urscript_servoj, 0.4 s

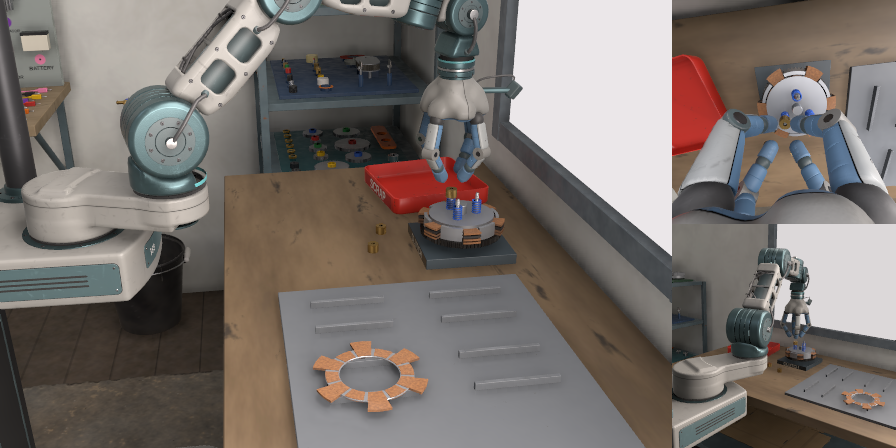R joints 18 -33 37 71 -1 72 155, 672 69 139, 0 0 -100, -77 -64 0, 30, tips 0 -25 158, 25 0 157, 0 24 157, -25 0 157. Torso joints 534. Base. Camera 355 -1121 582, 9 91 -41, 99 -11 -2
servoj([0.3170, -0.5722, 0.6454, 1.2334, -0.0138, 1.2649, 2.7124])
rq_move(207)
set_thumb([0.000, -0.025, 0.158])
set_index([0.025, 0.000, 0.157])
set_middle([0.000, 0.024, 0.157])
set_ring([-0.025, 0.000, 0.157])
set_torso([0.534])
set_base([0.000, 0.000, 0.0000])

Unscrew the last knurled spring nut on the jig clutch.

servoj([0.3069, -0.5572, 0.6502, 1.2294, -0.0053, 1.2599, 2.7759])
rq_move(206)
set_thumb([0.000, -0.025, 0.157])
set_middle([0.000, 0.025, 0.157])
set_base([0.000, 0.000, -0.0002])
